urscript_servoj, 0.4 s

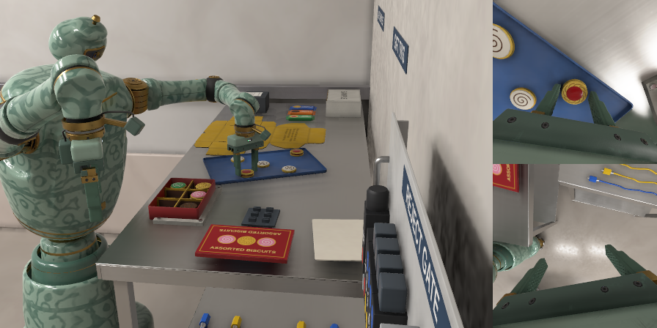R joints 128 31 -87 25 147 -150 10, 641 -437 269, 0 1 -100, 71 -70 -1, 110. L joints 94 70 -80 114 -130 109 -17, 482 348 25, 0 -1 -100, -42 -91 0, 54. Torso joints 181. Base. Camera 1315 -1042 651, -48 80 -35, 86 50 -3
servoj([2.2408, 0.5473, -1.5112, 0.4407, 2.5592, -2.6162, 0.1695]) # right
rq_move(0) # right
servoj([1.6342, 1.2249, -1.3890, 1.9863, -2.2639, 1.9102, -0.2928]) # left
rq_move(130) # left
set_torso([0.181])
set_base([0.000, 0.000, 0.0000])

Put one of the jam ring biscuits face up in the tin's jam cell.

servoj([1.6308, 1.2233, -1.3882, 1.9848, -2.2648, 1.9083, -0.2829]) # left
rq_move(137) # left
set_base([0.000, 0.000, 0.0001])
